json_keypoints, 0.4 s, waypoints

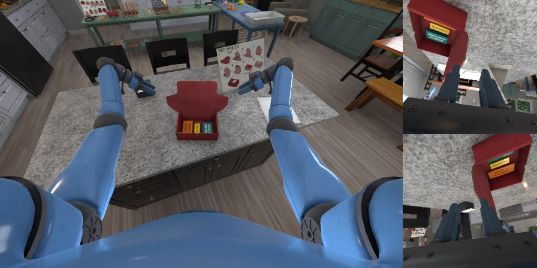R 743 -221 1278, 19 68 -71, -96 28 1, 36. L 742 279 1276, 19 -68 -71, 96 28 -1, 34. Base. Head 0 55. Camera 102 4 1758, 57 0 -82, 0 -100 0
{"right": {"points": [720.1, -302.2, 1362.7, 769.8, -228.5, 1277.3, 715.7, -213.0, 1277.8]}, "left": {"points": [719.5, 360.8, 1360.7, 768.6, 286.8, 1275.6, 716.3, 271.7, 1275.9]}, "base": [0.0, 0.0, 0.000], "head": [0.001, 0.961]}

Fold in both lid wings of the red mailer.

{"right": {"points": [721.7, -305.7, 1361.7, 771.2, -231.7, 1276.5, 717.1, -216.2, 1277.0]}, "left": {"points": [721.1, 357.0, 1361.6, 770.2, 283.2, 1276.2, 717.9, 268.1, 1276.5]}}
